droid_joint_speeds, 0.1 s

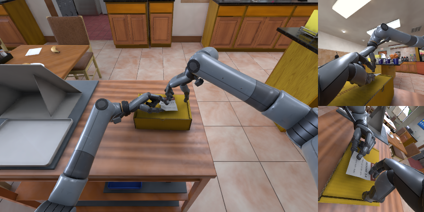R joints 60 47 -50 92 82 -70 -19, 629 -88 951, -2 -13 -99, 37 92 -12, 56, tips 17 11 124, 27 84 125, 6 82 124, -16 83 121. L joints 16 13 -8 101 93 -60 -28, 557 -11 955, -9 -87 -49, -62 43 -66, 0, tips 17 -46 122, 26 -78 126, 6 -45 65, -14 -43 58. Torso joints 640. Base. Head 0 45. Camera 131 -1 1398, 71 0 -71, 0 -100 0

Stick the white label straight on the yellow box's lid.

[0.00, 0.00, 0.00, -0.01, 0.00, 0.00, -0.01, 0.40, 0.000, 0.000, 0.000, 0.000, 0.000, 0.000, 0.000, 0.000, 0.000, 0.000, 0.000, 0.000, -0.27, 0.04, -0.04, 0.34, -0.05, 0.03, 0.08, 1.00, -0.008, 0.034, 0.007, 0.000, 0.000, 0.000, 0.000, 0.000, 0.000, 0.000, 0.000, 0.000, 0.000, 0.000, 0.000, 0.00, 0.00, 0.00]
